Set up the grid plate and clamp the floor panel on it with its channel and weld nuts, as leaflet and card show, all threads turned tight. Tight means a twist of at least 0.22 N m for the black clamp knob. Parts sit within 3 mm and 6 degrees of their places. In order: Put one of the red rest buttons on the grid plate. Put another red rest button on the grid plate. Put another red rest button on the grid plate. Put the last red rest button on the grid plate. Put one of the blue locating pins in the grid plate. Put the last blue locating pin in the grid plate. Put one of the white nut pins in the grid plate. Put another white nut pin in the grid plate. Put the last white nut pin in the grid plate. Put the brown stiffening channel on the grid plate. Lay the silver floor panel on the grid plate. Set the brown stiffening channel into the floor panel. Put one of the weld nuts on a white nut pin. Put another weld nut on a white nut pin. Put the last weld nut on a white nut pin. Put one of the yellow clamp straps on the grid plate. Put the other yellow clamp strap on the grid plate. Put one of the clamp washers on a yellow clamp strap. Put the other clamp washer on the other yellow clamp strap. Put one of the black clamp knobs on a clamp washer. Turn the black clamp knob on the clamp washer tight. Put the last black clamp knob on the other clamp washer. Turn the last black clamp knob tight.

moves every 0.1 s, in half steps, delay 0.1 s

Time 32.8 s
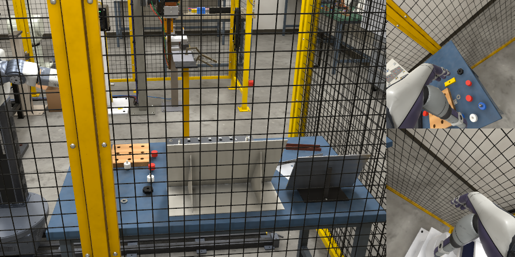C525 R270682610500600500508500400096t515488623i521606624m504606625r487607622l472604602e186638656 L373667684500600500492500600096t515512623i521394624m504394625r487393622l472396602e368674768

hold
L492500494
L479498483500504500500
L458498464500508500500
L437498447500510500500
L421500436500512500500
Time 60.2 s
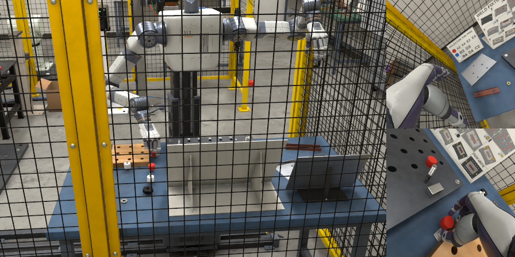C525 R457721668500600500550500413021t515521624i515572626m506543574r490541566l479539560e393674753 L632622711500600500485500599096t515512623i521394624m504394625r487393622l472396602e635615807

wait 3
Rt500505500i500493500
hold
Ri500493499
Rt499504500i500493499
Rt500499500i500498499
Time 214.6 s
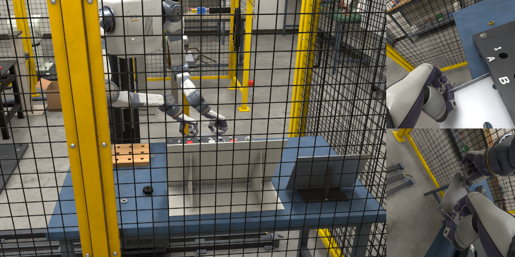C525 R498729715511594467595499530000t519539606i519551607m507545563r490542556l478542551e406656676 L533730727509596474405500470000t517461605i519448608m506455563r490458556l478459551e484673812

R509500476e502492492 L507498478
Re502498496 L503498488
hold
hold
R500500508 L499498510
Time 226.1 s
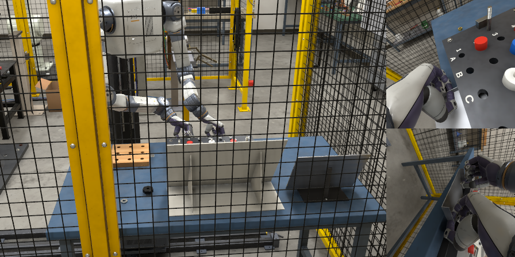C525 R491729703510574434599500514000t518539605i519552606m506544572r490540564l479540558e401662683 L528730711504596472401500486000t518461605i520448607m507456571r491460563l479461557e490673803

Ri504484489m500500497r500500497l501501497 Li504519486m500500497r500500497l501499498
Rt503518488i504483488m500500497r500500497 Lm500500497l501499498
Rt503519487i504482487m500500497l500500498 Lt503482488m500500497r500500497l500500498
Rt503520487m500500497r500500497l500500498 Lt503481487m500500497l500500498
hold
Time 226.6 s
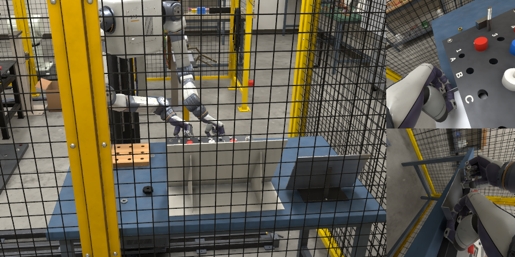C525 R491729703510574434599499514000t518539605i519552607m507544568r490540560l479540554e401662683 L528730711504596472401500486000t517461605i519448608m507456566r491460559l479460554e490673803

Rm500500497r500501497l500501498 Lm500500497r499499498l500499498
R498502504 L498502504
R497500514i504482486m500500497l500501498 L497500514
R496500532m500501498r499501498 L494498532m500499499r500499499l500499499
R493500552e509512522 L493498552e503496550
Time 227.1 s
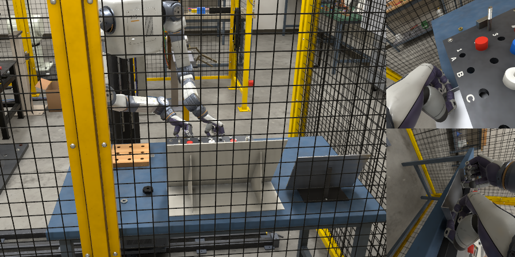C525 R490728704510574434599500514000t518539606i519552607m507544564r490541557l478541552e401662684 L528730712504596472401500486000t518461605i519448608m507456563r490459557l479459552e490673804

R491500567e511514529 L491498565e503492560
R492500573m500501499r500502499e510516536 L491500569i505519483r500499499e501490562
R492500571e508516540 L491500569
R492500571500498500500e508516542 L491500569500498500500
R490500571e508516542 L491500569
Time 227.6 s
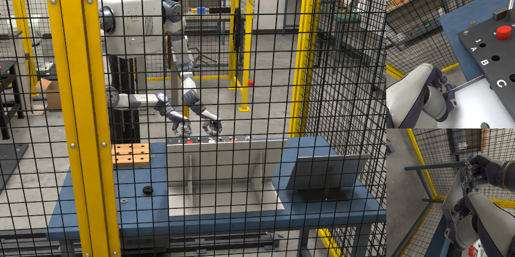C525 R488728719510574434599500514000t517539606i519551607m507545563r490543556l478542551e403665691 L525730727504596472401500486000t519461606i519448608m507455563r490458556l478458551e490671818

R491500569e510516542 L491500567
R493500560 L493500560
R494500546 L494500544
R496500530 L495498528
hold
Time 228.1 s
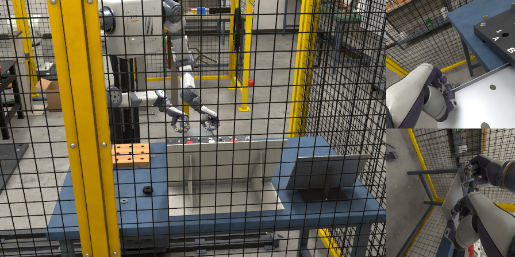C525 R486728733510574434599500515000t517539606i519551607m507545563r490543556l478542551e405669700 L523730741504596472401500486000t519461606i519448608m507455563r490458556l478458551e489666832

hold
Rt504519486i504484487
Ri504483487
Rt502511494i502491494 Lt500490494i502510493
Rt500501500i500499500 Lt500499500i500501500
Rt500498500i500502500 Lt500502500i500498500
Rt500496500i500504500 Lt500505500i499496500
Rt501492500i499510500m500500502r500499502l500499501 Lt500509500i499489499m500501503r500501502l500501501
Rt501492501i499511500m500499506r500496503l500499504 Lt499508500m500501506r500503503l500502504
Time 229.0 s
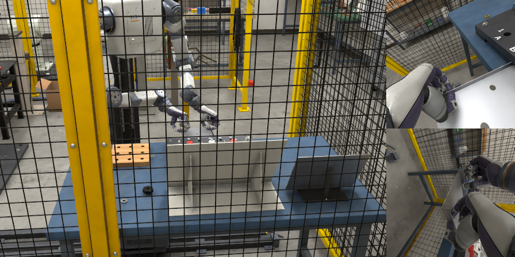C525 R486729733510574434599500515000t517536607i519554607m507545563r490543556l478542551e405669701 L523729741504596472401500485000t519464606i519446608m507455563r490458556l478458551e489666832

Rt500497500r500499505l500499503 Lt499503500i499494500r500501506l500501503
Ri499503501m500500506r500499504l501499505 Lt499499500m500500506r500501504l501502503
R500498498502500500500t500502499i500499500m500500505r500501505l500500503 L500492500m500500506r500500503l501501504
R502494496504500502500m500499505r500499505l500500503 L500474500r500500502l501501504
R502492492510500501500i500499500r500499504l500500502 L502462500500502502500r500500502
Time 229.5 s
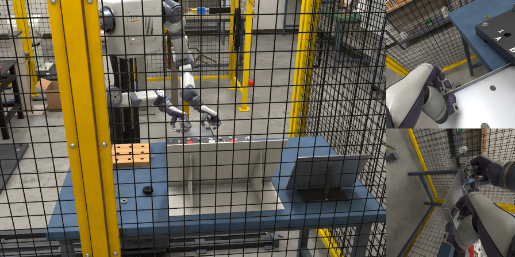C525 R486728733510575435599500515007t517532606i518563608m507544571r490541562l478540557e405669701 L523728741504596472401500485006t518468606i518438608m507457572r490460562l479461557e489666833

R503496484518500503500r500500502 L502460500500506502500r500500502
R503500478526500505500m500500501r500500501 L504468498500510502500r500500502l500500501
R503500474530500504500l501500501 L504484494500516502500r500500502
R503500474532500504500 L506494492500522504500e539484512
R503500472534500504500 L509498490500532504500
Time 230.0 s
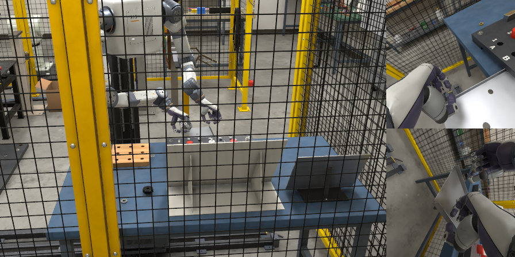C525 R487728729507588453599500515006t517532606i518562608m507543574r490540566l479540559e400666691 L524721740499596472400498497005t518468606i518438608m507457574r490460566l479461559e495663836

R505500474534500504500l500499501e487478451 L511498489500538506500
R505500472534500504500 L511498487500540506500
R505502472534500506500 L511496487502540506500
R503502474534500506500 L511498487502540506500
R503502474532500504500 L511498487502540508500
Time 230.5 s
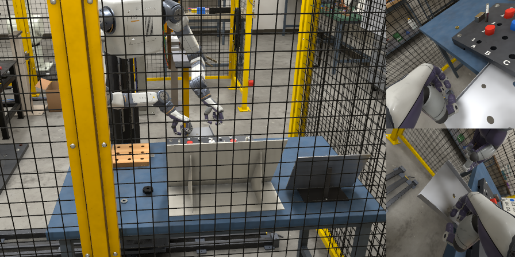C525 R488729723503598482599500515006t518532606i518562608m507543574r490540566l478539560e397660680 L526720737485596477405493531005t518468606i518438608m507457574r490460566l479461559e509656839

R503502474530500504500 L511498487502538508500
R503502480524500503500 L511496487502540506500
R503506486516500501500 L509498488502540506500
R500508494 L509498486504540506500
L509498486504540506500e557464477
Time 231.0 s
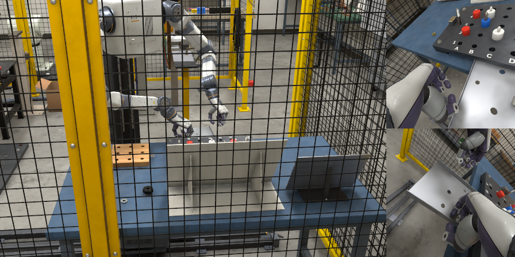C525 R488730719501600500599500515006t518532606i518562608m507543574r490540566l478539560e396656674 L528720734473595487422487562005t518468606i518438608m507457574r490460566l479461559e523648837

L511496485504540504500
L511496487504540504500
L509498486506540504500
Ri500499500 L509498486506540504500
L507498486506540502500
